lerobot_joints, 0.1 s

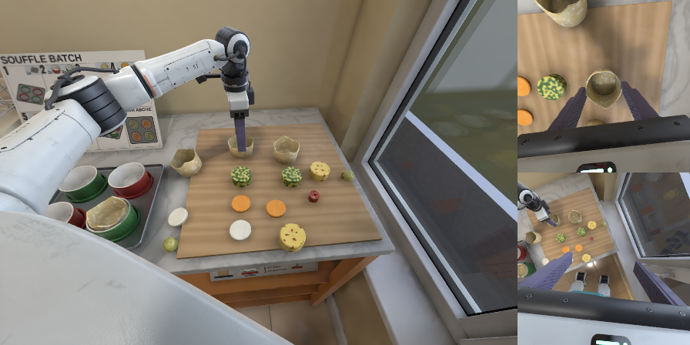R joints 155 11 -89 64 129 -115 63, 347 -51 536, 34 0 -94, 0 -100 0, 128. L joints 81 39 -73 70 -101 98 -27, 569 297 68, 0 0 -100, 83 56 0, 74. Torso joints 317. Head 25 48. Camera 141 33 464, 61 28 -74, 42 -91 0
{"right_j1.pos": 155.0, "right_j2.pos": 10.9, "right_j3.pos": -89.4, "right_j4.pos": 64.3, "right_j5.pos": 128.8, "right_j6.pos": -115.4, "right_j7.pos": 62.8, "right_grip.pos": 100, "left_j1.pos": 81.0, "left_j2.pos": 39.5, "left_j3.pos": -73.0, "left_j4.pos": 70.4, "left_j5.pos": -100.5, "left_j6.pos": 98.1, "left_j7.pos": -26.6, "left_grip.pos": 58, "t1.pos": 317.0, "pan.pos": 25.0, "tilt.pos": 48.0}

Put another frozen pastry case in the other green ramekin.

{"right_j1.pos": 155.0, "right_j2.pos": 11.0, "right_j3.pos": -89.3, "right_j4.pos": 64.4, "right_j5.pos": 128.9, "right_j6.pos": -115.4, "right_j7.pos": 62.8, "right_grip.pos": 100, "left_j1.pos": 82.3, "left_j2.pos": 39.4, "left_j3.pos": -72.7, "left_j4.pos": 70.4, "left_j5.pos": -100.1, "left_j6.pos": 99.5, "left_j7.pos": -26.5, "left_grip.pos": 57, "t1.pos": 317.1, "pan.pos": 24.9, "tilt.pos": 48.0}
